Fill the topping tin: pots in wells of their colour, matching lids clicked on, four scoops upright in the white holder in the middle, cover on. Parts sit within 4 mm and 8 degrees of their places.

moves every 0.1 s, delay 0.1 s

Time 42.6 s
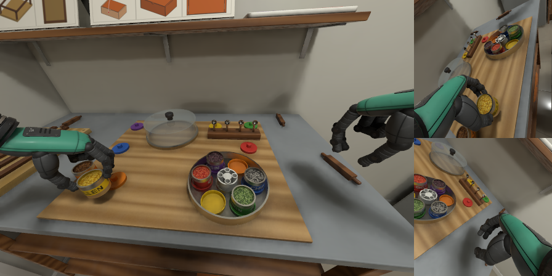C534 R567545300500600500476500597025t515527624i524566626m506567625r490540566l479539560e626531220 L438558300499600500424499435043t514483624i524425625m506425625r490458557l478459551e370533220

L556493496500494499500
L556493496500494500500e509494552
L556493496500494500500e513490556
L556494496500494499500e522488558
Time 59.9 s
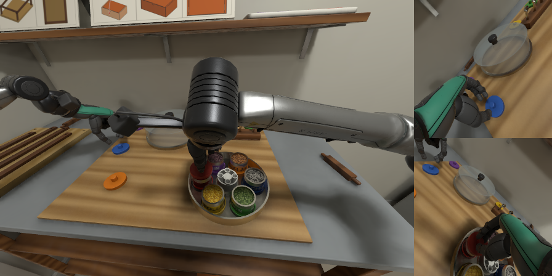C534 R494561310497600501493499600007t514535624i524557626m506558625r490543556l478542551e581531278 L418565350500600500457500410026t515474625i524433625m506433625r490460566l478461560e376533252

R500507500
R500507500
R500509500
R500512500
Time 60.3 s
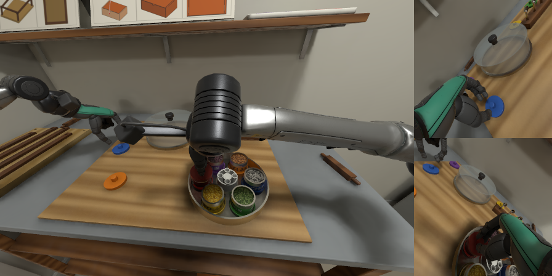C534 R494563311496600502493498600007t514536624i524557626m506558625r490543556l478542551e582532278 L418565350500600500457500410026t515474625i524433625m506433625r490460566l478461560e376533252

R500514500
R500515500
R500515501
hold
R500510501
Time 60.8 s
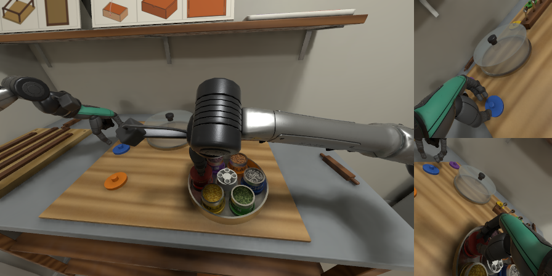C534 R494564311495600502493497600007t514536624i524557626m505558625r490543556l478542551e582533279 L418565351500600500457500410026t515474625i524433625m506433625r490460566l478461560e376533253

R500504501
R500498501
R500493500
R500492500
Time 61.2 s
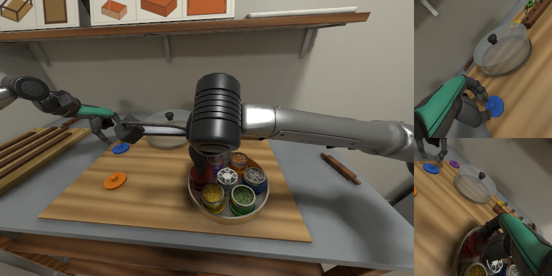C534 R494563310496600501493499600007t514536624i524557626m505558625r490543556l478542551e582532278 L418565350500600500457500410026t515474625i524433625m506433625r490460566l478461560e376533252

hold
hold
hold
R500504500t502512496i499494497m500495498
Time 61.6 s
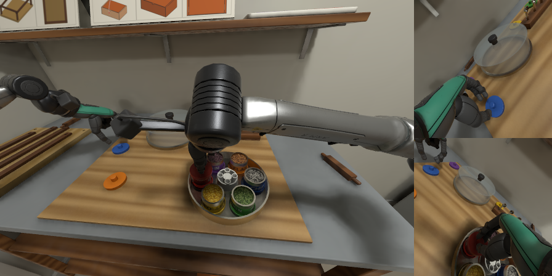C534 R494561310496600502493498600007t514536624i524557626m505558625r490543556l478542551e582531278 L418565350500600500457500410026t515474625i524433625m506433625r490460566l478461560e376533252

R500507500t501504499i500498499m500498499
Rt500499500i500501500m500501500
R501500500m500501500
Rt500498500i499502500m500502500
